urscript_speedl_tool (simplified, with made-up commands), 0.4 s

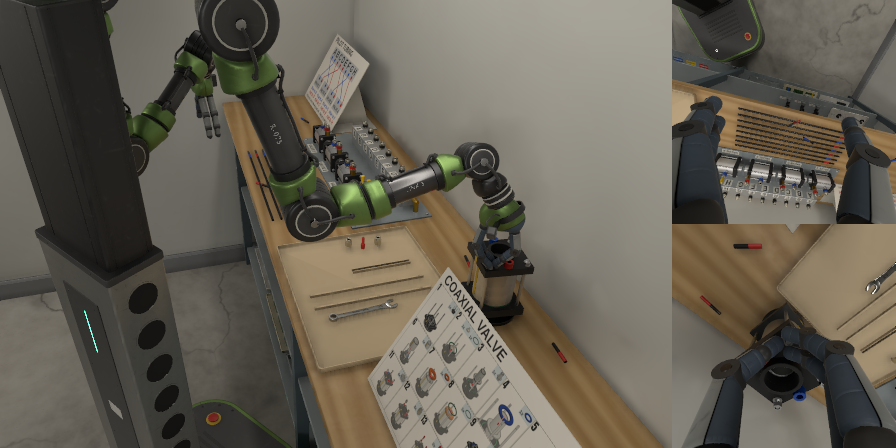R 342 734 974, -1 100 0, -91 -1 41, 0, tips 0 -9 145, 12 6 145, -12 6 144. L -362 644 1492, 0 100 0, -44 0 90, 126, tips 0 75 145, 12 -74 147, -12 -74 147. Base. Camera 1780, 0 55 83, 100 -1 0

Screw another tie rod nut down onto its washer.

right: speedl(in_tool([0.006, 0.005, -0.013, 0.00, 0.01, 1.60]), a=5)
right: rq_move(252)
right: set_thumb([0.000, 0.000, 0.000])
right: set_index([0.000, 0.015, 0.006])
right: set_middle([0.000, 0.000, 0.000])
left: speedl(in_tool([0.000, 0.002, 0.001, 0.00, 0.00, 0.00]), a=5)
left: rq_move(0)
left: set_thumb([0.000, 0.000, 0.000])
left: set_index([0.000, 0.000, 0.000])
left: set_middle([0.000, 0.000, 0.000])
set_base([0.000, 0.000, 0.000])
